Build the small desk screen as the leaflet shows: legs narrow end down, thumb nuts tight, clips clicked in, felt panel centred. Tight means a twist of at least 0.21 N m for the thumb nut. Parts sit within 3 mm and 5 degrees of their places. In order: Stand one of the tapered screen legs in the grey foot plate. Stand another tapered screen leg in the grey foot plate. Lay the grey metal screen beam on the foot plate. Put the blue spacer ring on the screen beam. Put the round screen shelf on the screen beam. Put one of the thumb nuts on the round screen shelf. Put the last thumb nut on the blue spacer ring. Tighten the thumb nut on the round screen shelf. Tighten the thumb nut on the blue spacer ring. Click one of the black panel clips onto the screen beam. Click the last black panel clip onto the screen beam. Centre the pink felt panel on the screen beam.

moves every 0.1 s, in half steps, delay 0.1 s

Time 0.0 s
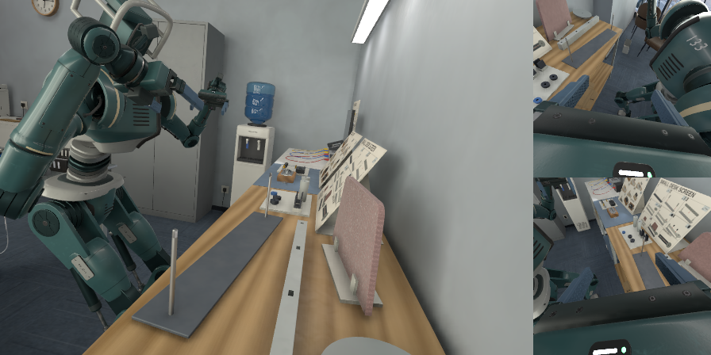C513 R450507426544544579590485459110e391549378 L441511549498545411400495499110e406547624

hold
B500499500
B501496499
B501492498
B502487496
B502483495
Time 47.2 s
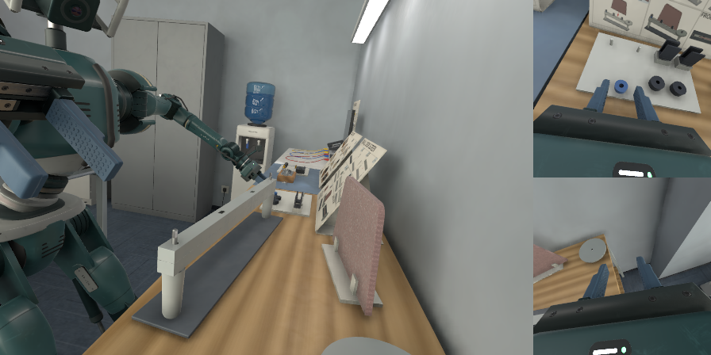C513 R468517301578557473467500405050e361513291 L512580539581557485482500402044e401511557

L523516496
L514510497
L506504500
L502502501
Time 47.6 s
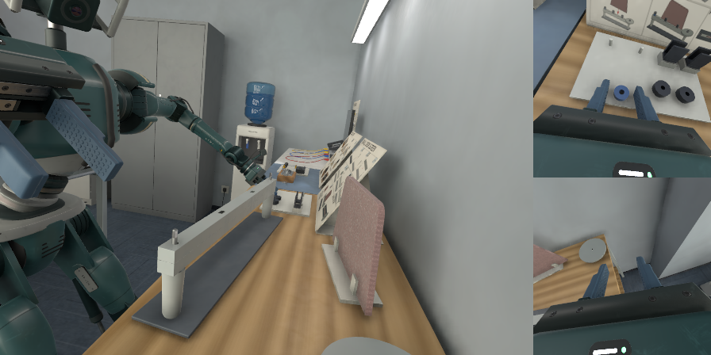C513 R468517301578557473467500405050e361513291 L516583539581557485482500402044e407513557

hold
hold
L500500500500500500495
hold
L500500500500500500495
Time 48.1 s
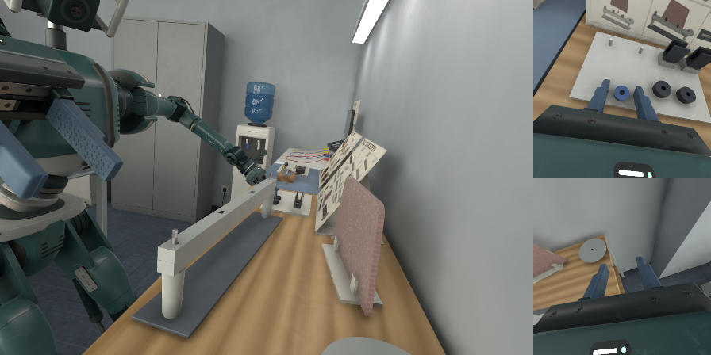C513 R468517301578557473467500405050e361513291 L516583539581557485482500402039e408513556

hold
L500500500500500500495
hold
L500500500500500500495
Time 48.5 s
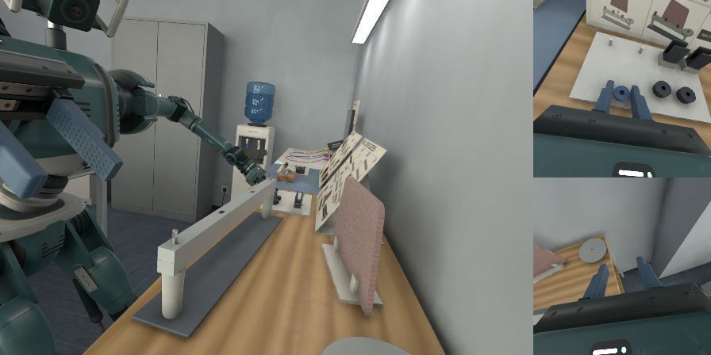C513 R468517301578557473467500405050e361513291 L516583539581557485482500402029e408513556

hold
L500500500500500500495
hold
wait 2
L497482497
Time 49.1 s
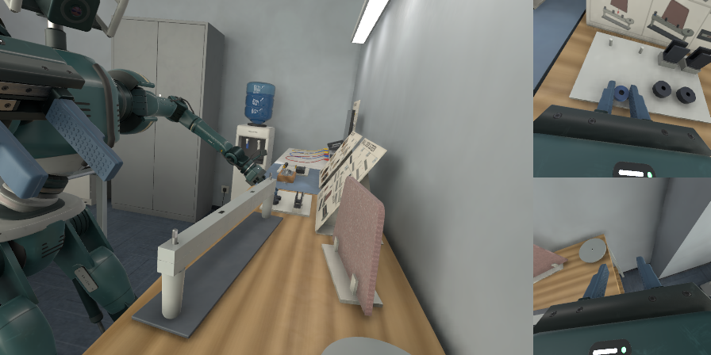C513 R468517301578557473467500405050e361513291 L516583539581557485482500402025e408513556

L496464488500502500500
L493456467500504500500
L490454445500506500500
L488448429500508500500
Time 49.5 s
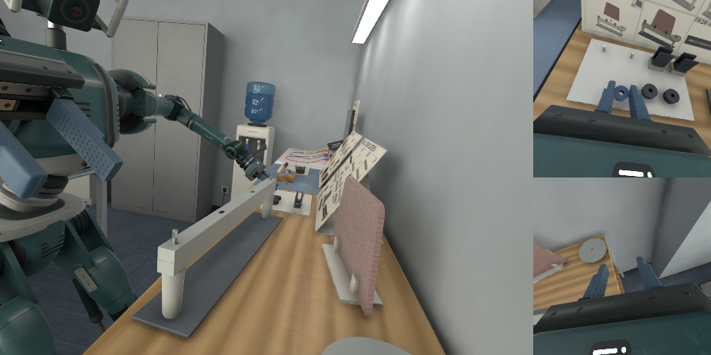C513 R468517301578557473467500405050e361513291 L515576534580557484481500402025e405512557

L486444418500510500500
L488442412500510500500
L492440412500510500500
L494440412498510499500
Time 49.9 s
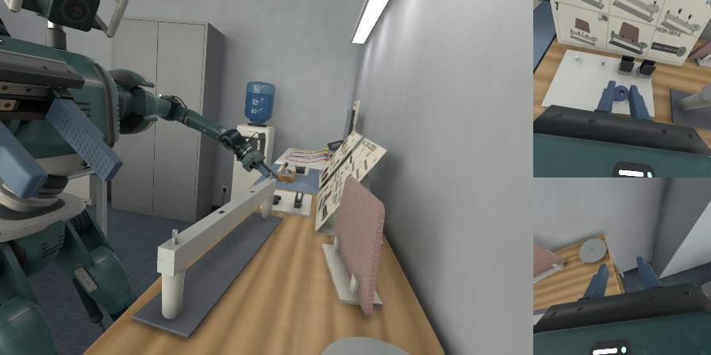C513 R468517301578557473467500405050e361513291 L512562515579557478473500404025e402513557

L497442411498512499500
L501442411500514500500
L504442408500516500500
L506444408500518500500
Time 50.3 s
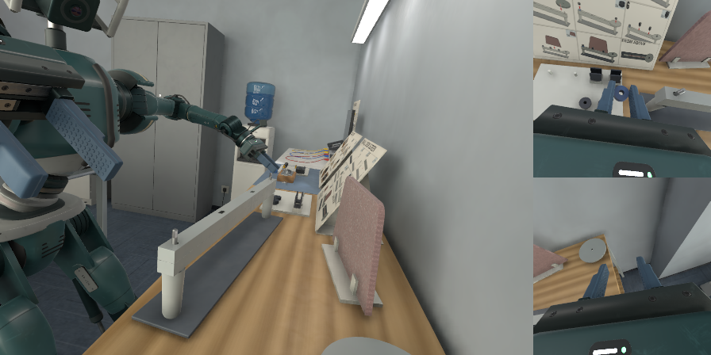C513 R468517301578557473467500405050e361513291 L512551498577557472466500406025e407512557

L507448407500520500500
L506454408500522500500
L505464417500522500500
L503482439500516500500
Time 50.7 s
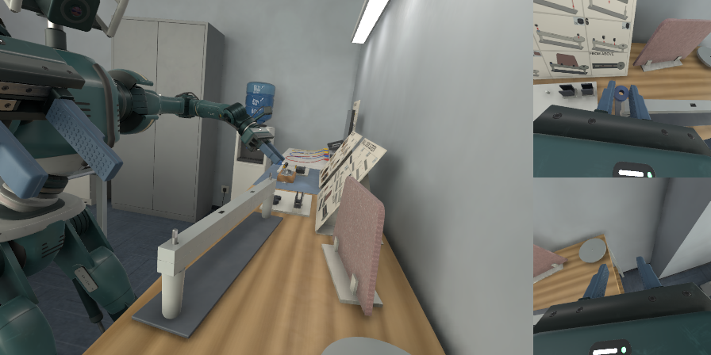C513 R468517301577557473467500405050e361513291 L513541479572557461452500412025e419509554

L501498464498512499500
L499512485
L499520497500502500500
L500518500
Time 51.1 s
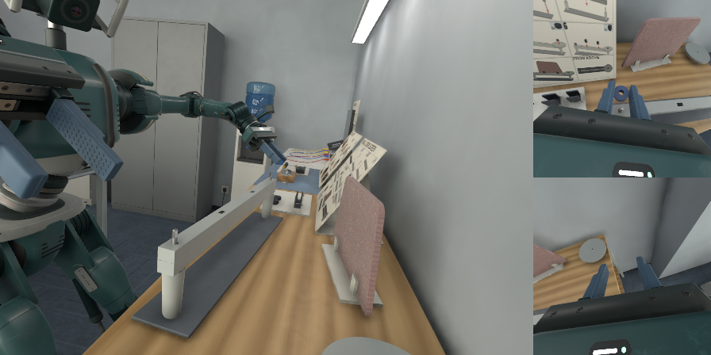C513 R468517301578557473467500405050e361513291 L513541472569557455446500416025e425508552

L500510500
hold
hold
hold
L491506501
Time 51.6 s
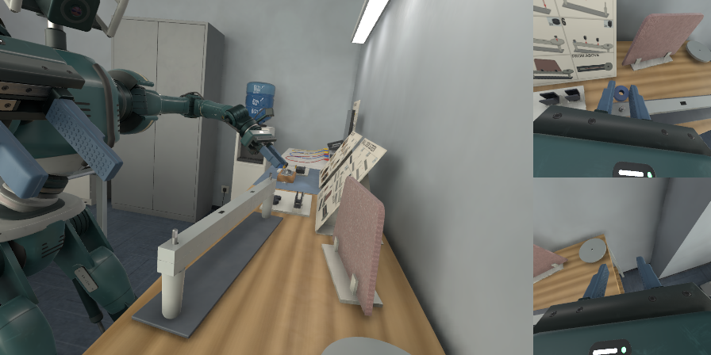C513 R468517301578557473467500405050e361513291 L513543472569557456446500416025e425508552

L480512501
L476516502
L477514500
L487512500
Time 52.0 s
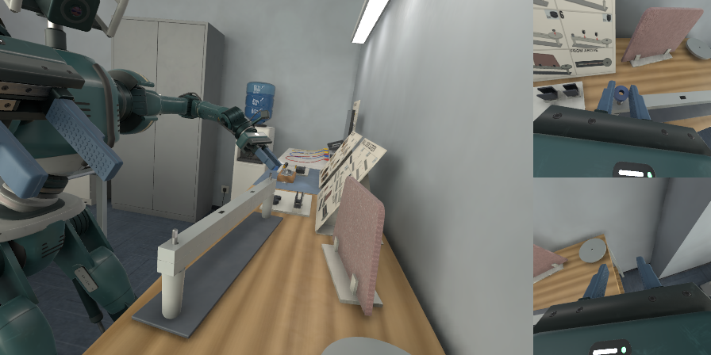C513 R468517301578557473467500405050e361513291 L509546472569557456446500416025e422509554

L496510499
L501510498
L501508498
L500508500
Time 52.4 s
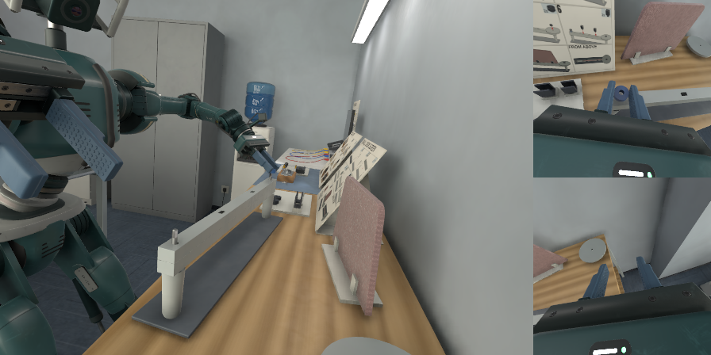C513 R468517301578557473467500405050e361513291 L508547472569557455446500416025e422509554

L500508500
L500510500
L500510500
L500508500
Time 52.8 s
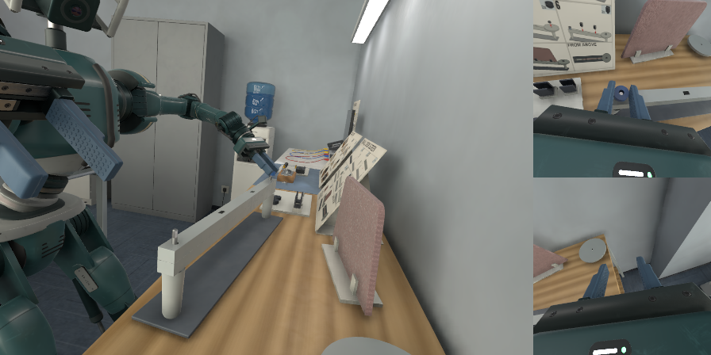C513 R468517301578557473467500405050e361513291 L508550472569557455446500416025e422509553

hold
hold
hold
L500508500
L500514500
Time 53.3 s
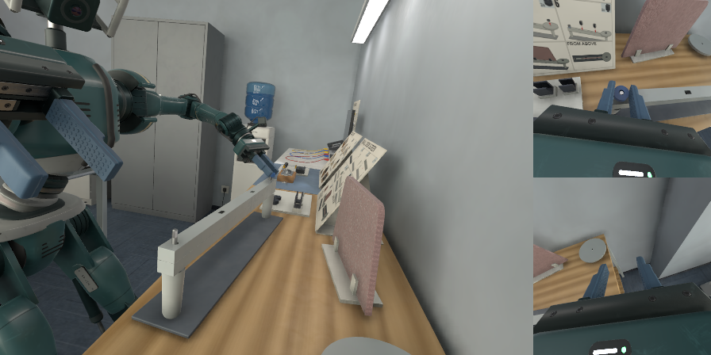C513 R468517301578557473467500405050e361513291 L508551472569557455446500416025e422509553

L502518501
L502518501
hold
L500508500
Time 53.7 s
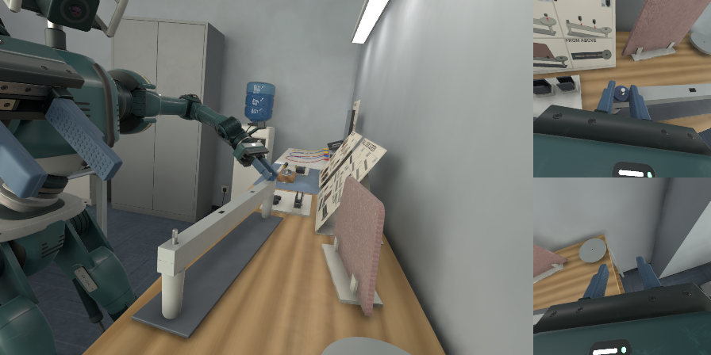C513 R468517301578557473467500405050e361513291 L508553472569557455446500416025e422510553

hold
hold
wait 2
Re496490499
hold
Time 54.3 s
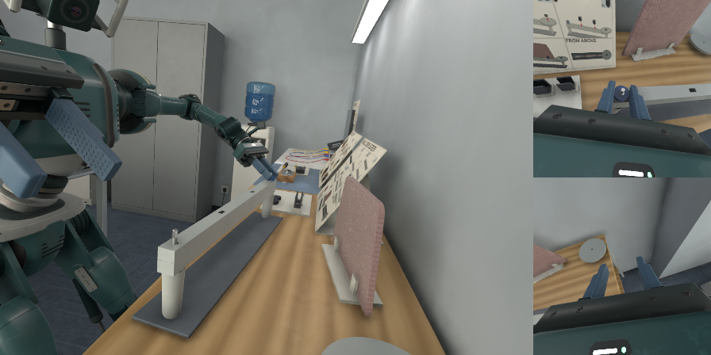C513 R468517301578557473467500405050e361513291 L508553472569556455446500416025e422510553

Re496484500 Le503500499
R502500501
hold
R502500501
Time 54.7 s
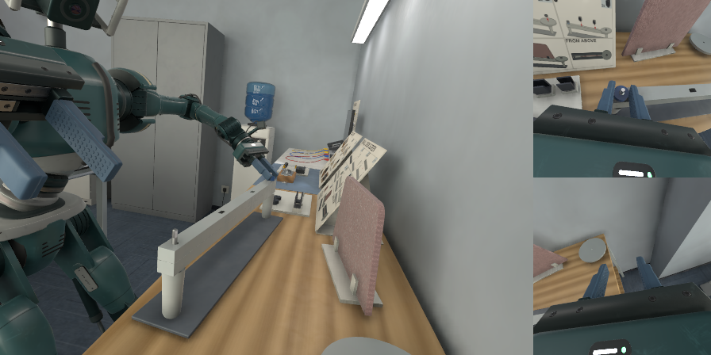C513 R468517301577557473467500405050e359510291 L508553472569556455446500416025e422509553

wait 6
R500502500
R500502500502500501500
hold
R501500498
hold
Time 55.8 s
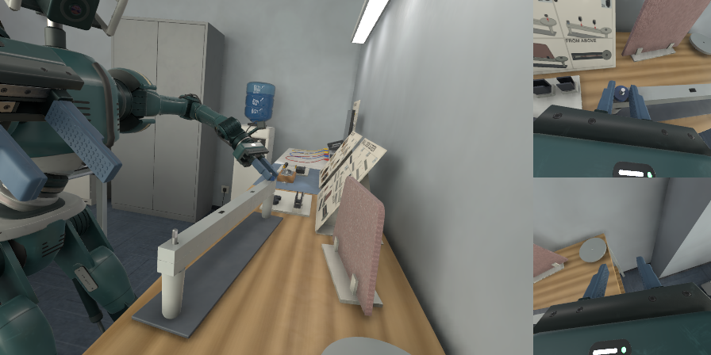C513 R468517301577558474467501405050e359510291 L508553472569556455446500416025e422510553

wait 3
R501502498
R501502498500502500500
hold
R501500503500500500500
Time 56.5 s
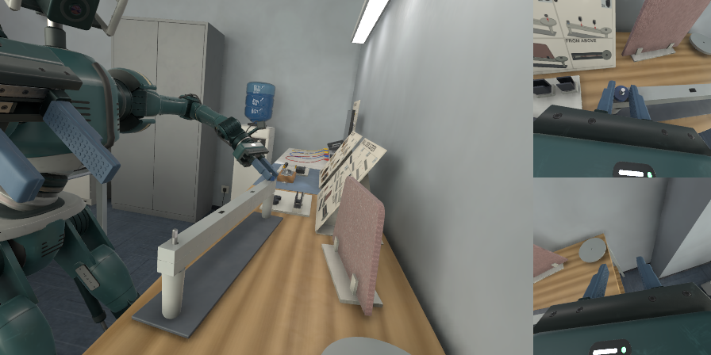C513 R468517300577558473467501406050e359511291 L508553472569556455446500416025e422510553

hold
R500500500
Re481448506
Re463386518 Le506502500
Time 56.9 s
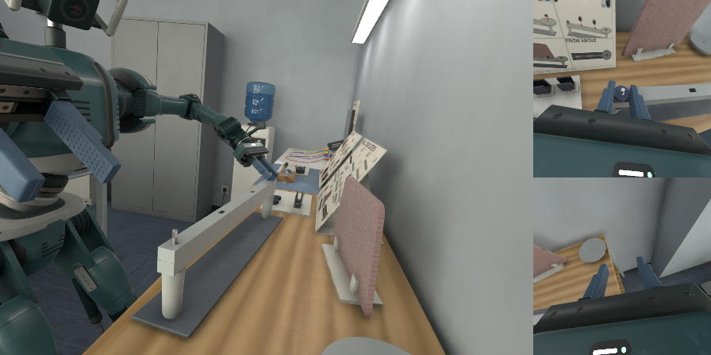C513 R468517300577558473467501406050e359511291 L508553472569556455446500416025e422510553

Re455296552
Re467290560 Le500510500
hold
hold
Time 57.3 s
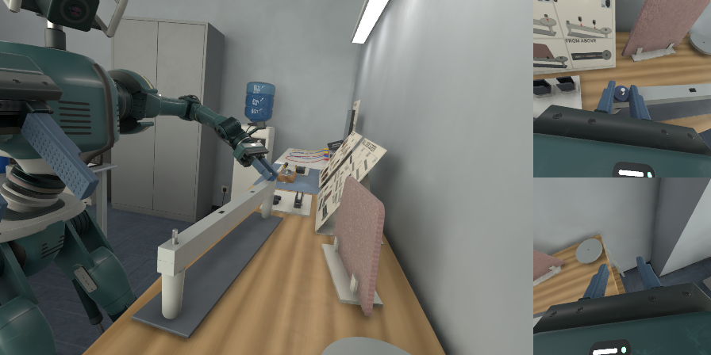C513 R464520296577557471462505408050e351503294 L508553472569556455446500416025e422510553

hold
L500508500501500503519
hold
hold
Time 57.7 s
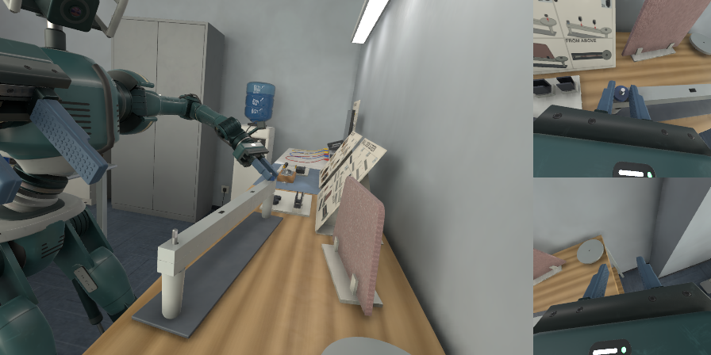C513 R468517300577557472466500406050e352481299 L508553472569556455446500416025e422509553

L500508500
hold
Re500514494
Re501534485
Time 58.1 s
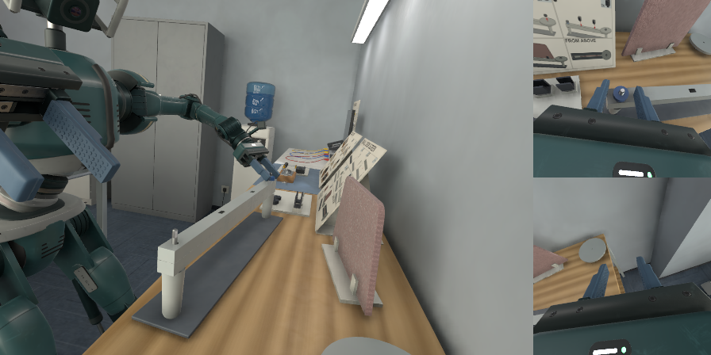C513 R468517301577557473467500405050e353480300 L508553472569556455446500416044e423509553

Re504546482
R502500501e506546483
Re506542485
R516502504505502498483e521556478 L496498505
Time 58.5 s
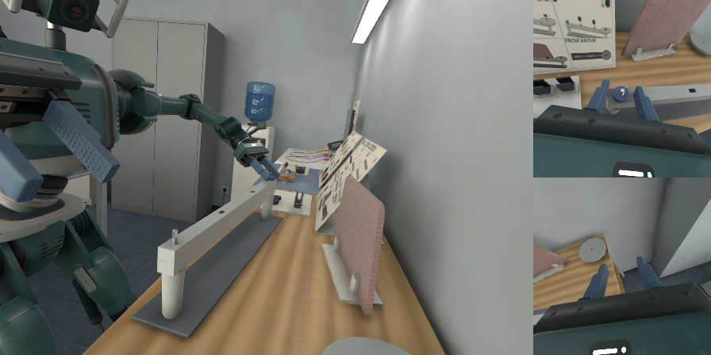C513 R468517301577557473467500405050e353490296 L508553472569556455446500416044e422510553

R541506511515510495500e559580467 L488478508
R566514518522516493500e599610464 L486458514500496500500
R582526522526518493500e625628474 L487448525500490500500
R588536526529518491500e627624496 L489444541500484500500
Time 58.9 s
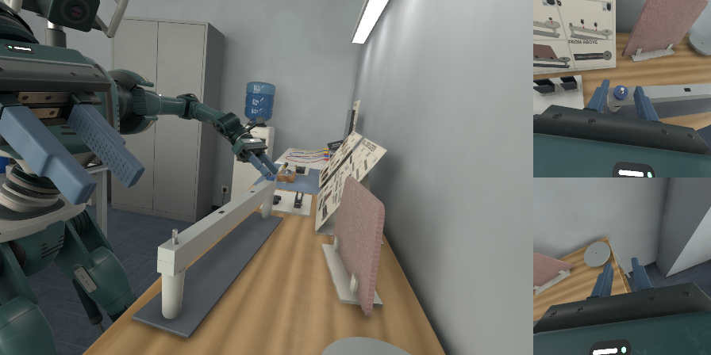C513 R476518303578557474462510408033e365504290 L507549473570557456447500415044e419509554

R589546535532520488500 L494436562500476500500
R584562538539524487500e589574520 L498430580500470500500
R575574540545526487500e567566525 L499426589500466500500
R561582542552526485500e547564528 L501426590499464502500
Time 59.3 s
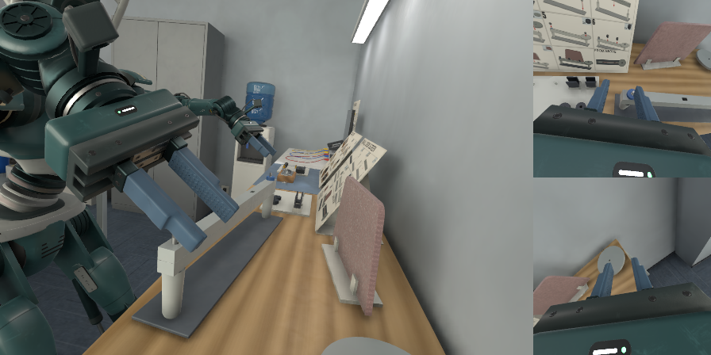C513 R494528309578558477451535420033e389526292 L505535486576557468461500408044e410511556

R548592543559528486500e524568528 L502430586499462502500
R533596544565530486500 L503438578500464500500
R519600546569530487500 L503454556500472500500
R512598543570530490500 L501472537500480500500
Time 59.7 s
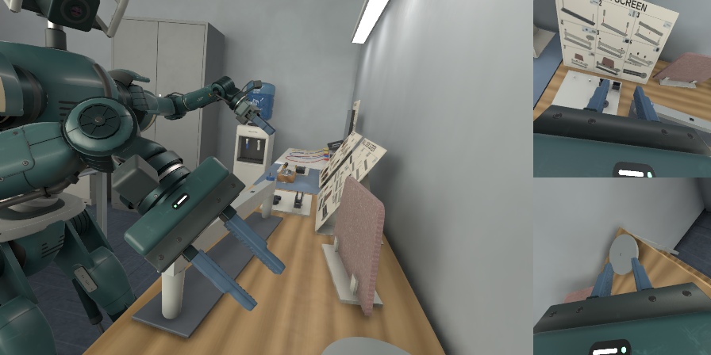C513 R505547318580558485443568454033e396540298 L506521504581557489487500401044e406512557

R510588536562528493500 L501486520500488500500
R514570526548522497500 L503492510501492498500
R523546513526510499500
R526526503 L500500500
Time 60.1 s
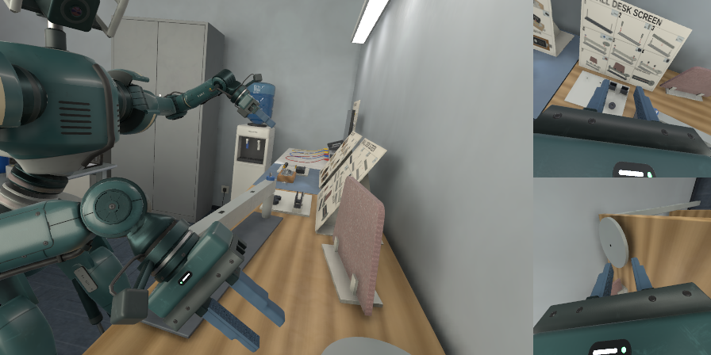C513 R508566325582558495442582499033e394554306 L506516509582557498497500400044e407511557

R522514499500500500500e515502506
R511508500
hold
hold
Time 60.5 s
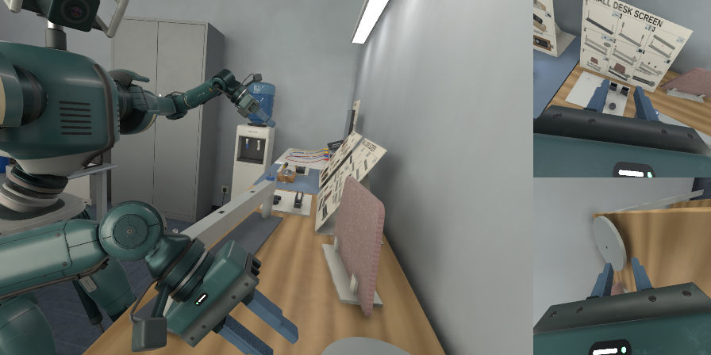C513 R512570325582558496442582503033e397556308 L506516509582557498498500400044e407511557

R520510497
R541520494
R549526495
R544526495
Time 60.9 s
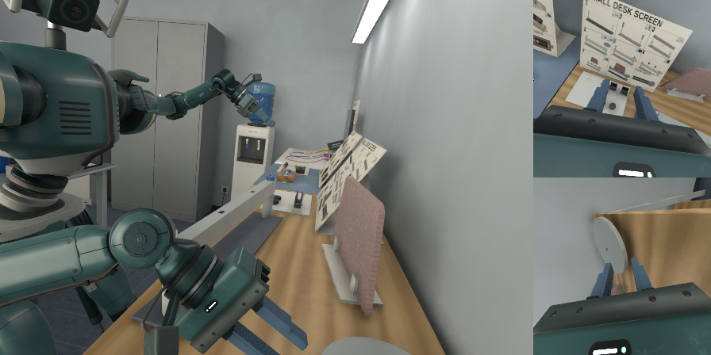C513 R516572325582558497442582503033e400557310 L506516509582557498498500400044e407511557

R539526498
R535522498
R529518498
R522516499
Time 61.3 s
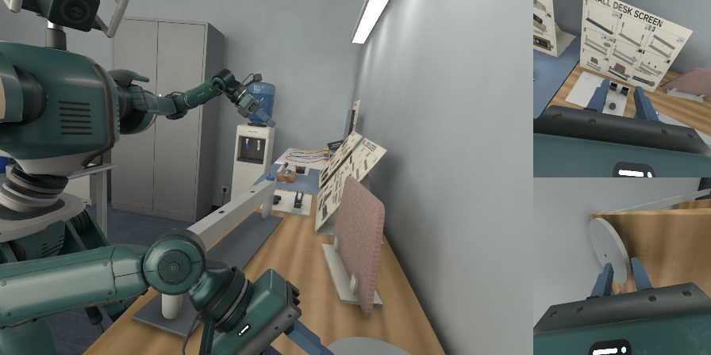C513 R525577324582558497442582503033e407558314 L506516509582557498498500400044e407511557

R515512499
R509506499
hold
hold
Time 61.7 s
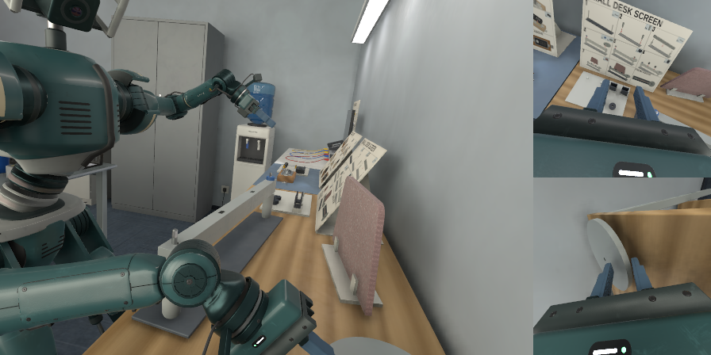C513 R529580324582558496442582503033e410559316 L506516509582557498498500400044e407511557

R500500500500500500467
hold
hold
hold
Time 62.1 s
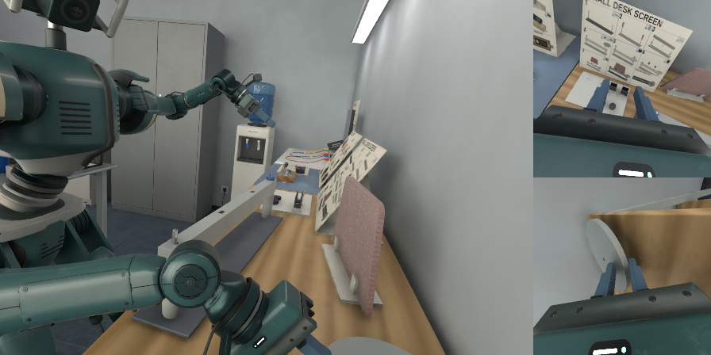C513 R529580324582558496442582502022e410559316 L506516509582557498498500400044e407511557

hold
hold
hold
R500496500501500498500
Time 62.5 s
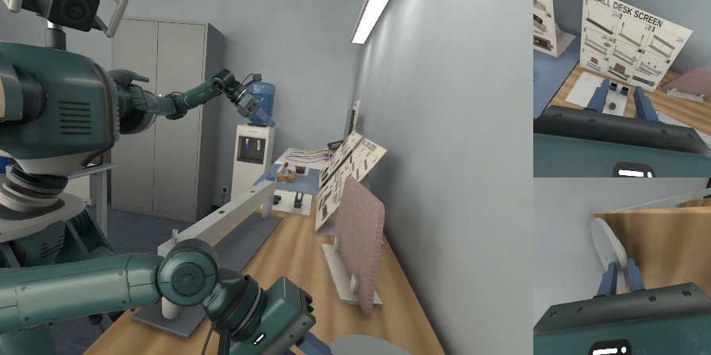C513 R529578324583555496445583502019e409559316 L506516509582557498498500400044e407511557

R500478500499500491500
R500460500500500483500e488500491
R501448498499502478500e486502493
R503442499498502476500
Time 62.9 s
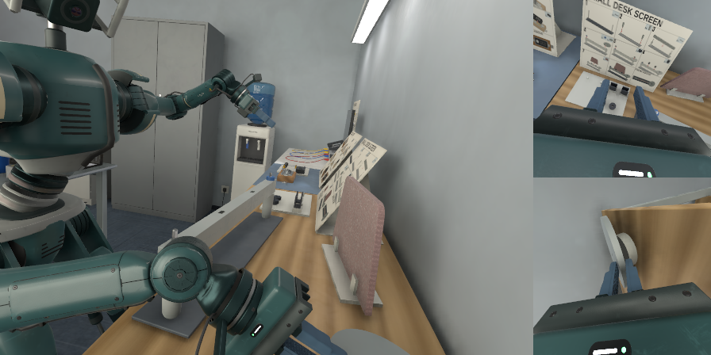C513 R529572324589546496454589502013e407560316 L506516509582557498498500400044e407511557

R497436501499498474500
R471434510501488475500
R438444518501476479500e430472446
R414452526500470483500e411452431
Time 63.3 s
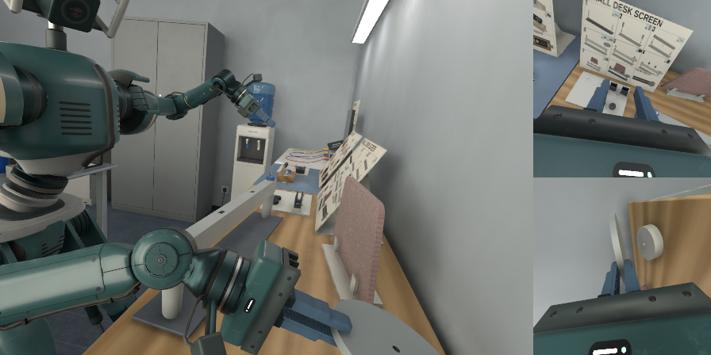C513 R525559325596528501472596500010e398559310 L506516509582557498498500400044e407511557

R401452531502468484500e405434428
R396452538503466486500e404416432
R394454538503464486500e409388436
R393458535505464487500e418362444
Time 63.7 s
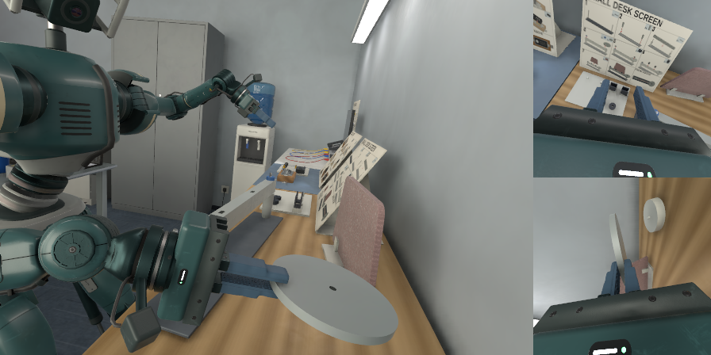C513 R505548332595518524483598496010e378541296 L506516509582557498498500400044e407511557

R388464531507466488500e429338456 Le501500498
R390468527507468488500
R388476531506464489500e483308494
R387480522506468489500e500330513
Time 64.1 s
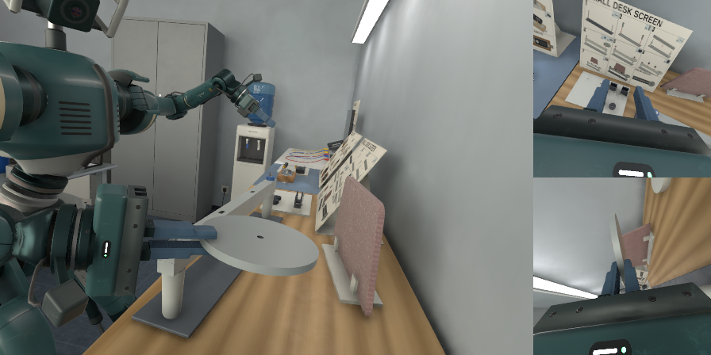C513 R485542338589509545492600496010e368515290 L506516509582557498498500400044e407511557

R390484515506470489500e502374522
R414494508505476491500e502430518
R443508504506482496500
R474518501503490497500
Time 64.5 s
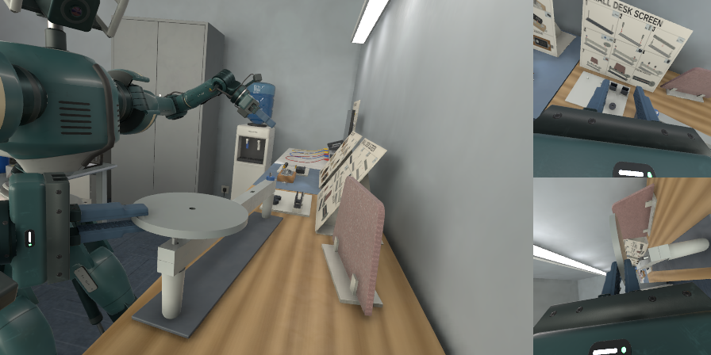C513 R463540342577502564499600498010e368487293 L506516509582557498498500400044e407511557

R492524499
R498518499
R500510500
hold
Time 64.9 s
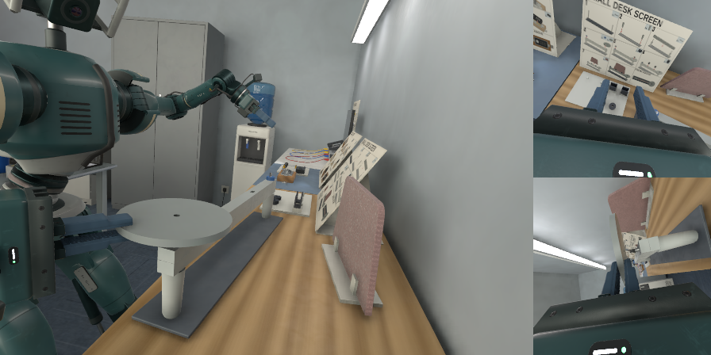C513 R459544342574501567500600500010e369489292 L506516509582557498498500400044e407511557

hold
hold
R500502500
R499506502
R499508502
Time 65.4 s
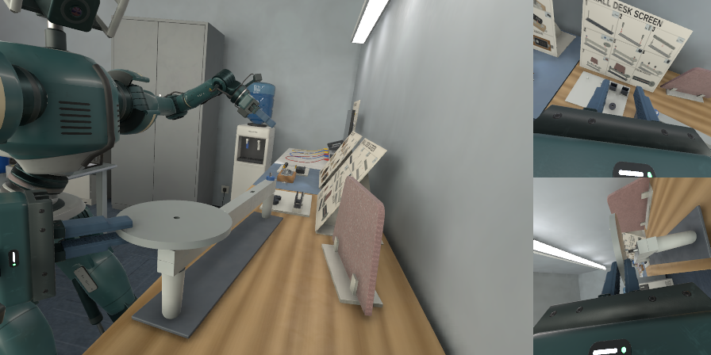C513 R460545342574501567500600499010e369490292 L506516509582557498498500400044e407511557

R499508502503500499500
R500506500
R500506500
R500506500
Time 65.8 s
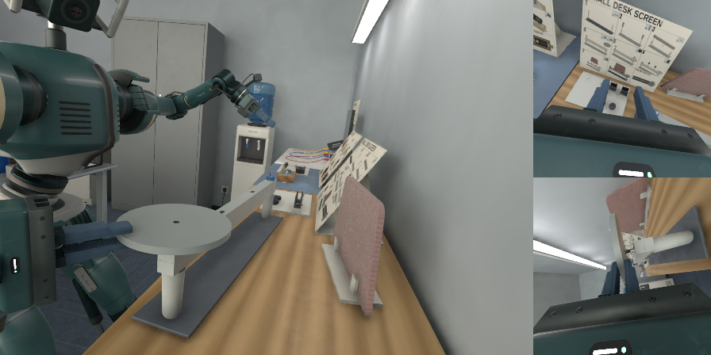C513 R459546343574500567500600500010e369492292 L506516509582557498498500400044e407511557

R500508500
R500510500
R500510500
hold
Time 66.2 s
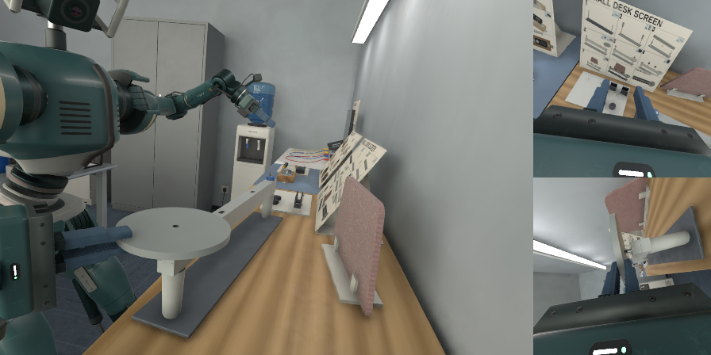C513 R459548343574500567500600500010e369495291 L506516509582557498498500400044e407511557

hold
hold
R500508500
R500516500
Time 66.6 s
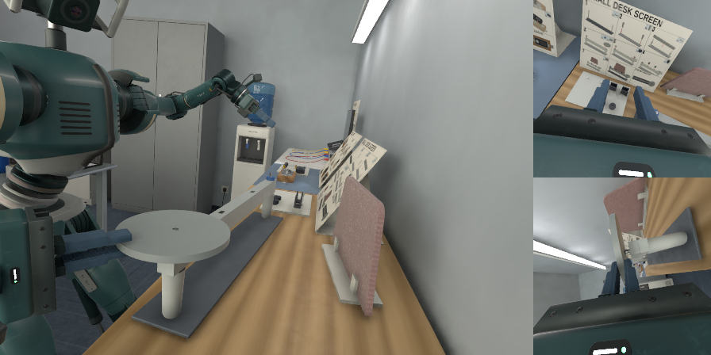C513 R459550343574500567500600500010e369495291 L506516509582557498498500400044e407511557

R500518500
R500516500
R500510500
hold
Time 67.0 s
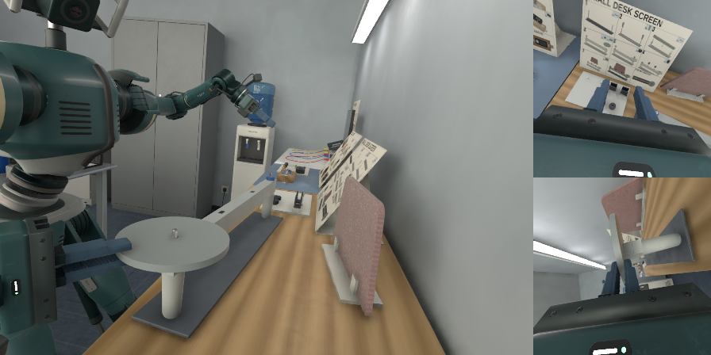C513 R459552343574499567501600501010e369500290 L506516509582557498498500400044e407511557

hold
R500506500497500503524
hold
hold
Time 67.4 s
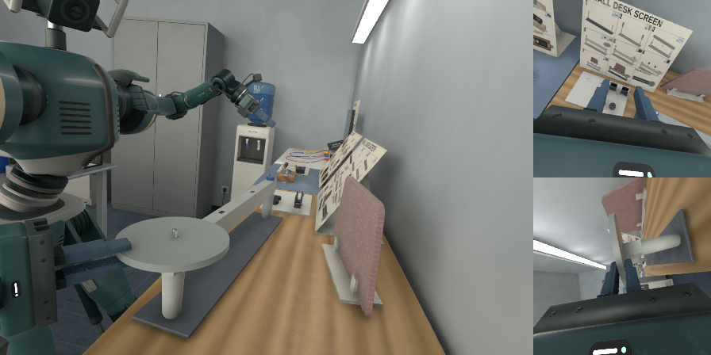C513 R459553343574499567501600500017e369500290 L506516509582557498498500400044e407511557

hold
hold
hold
R497500497 L500504500499500502503
R484500486 L499518497500492504500
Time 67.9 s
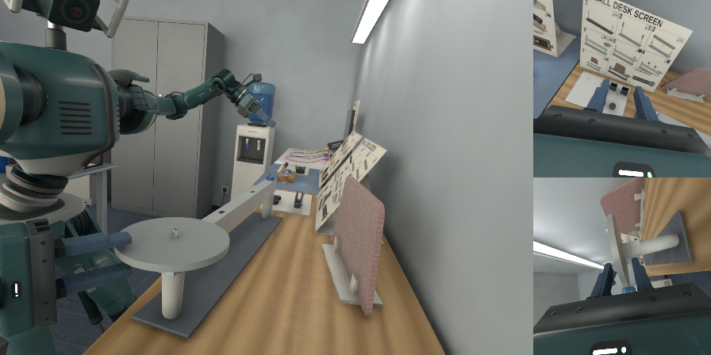C513 R459553343574500567500600500034e369499290 L506516509582557498498500400044e407511557

R470500472 L498538493500484506500
R461500462498500499500 L499562487499476508500
R463498456494504498500 L497580484500470513500
R487486448479512492500 L498586482499468515500
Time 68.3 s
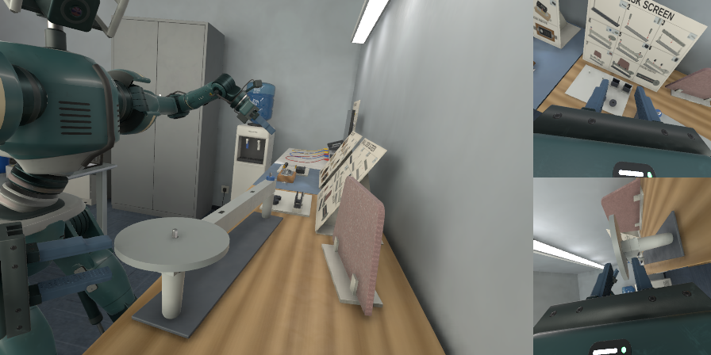C513 R454553337574501567500600499034e369493291 L506524508579560506508500400047e411510556

R516472440462518488500 L499584485498468512500
R541456430445524486500 L499586487496466511500
R553444426435526486500 L497588486496466511500e565492475
R556436429429526491500 L499590487496466511500e568496472
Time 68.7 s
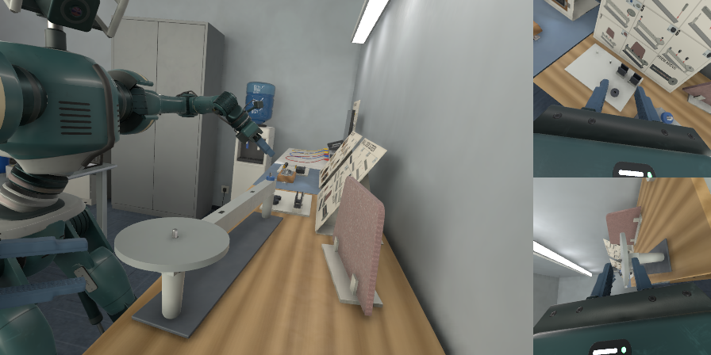C513 R456548325582510556506596474034e368480296 L505542504570568523531500405047e423508553

R552434434429526495500 L498590489497468509500e564500471
R545434442429524501500 L499582491495472509500
R535436451431524507500e461458537 L501566496495478507500
R521450465443520509500e461478526 L504546501497486503500
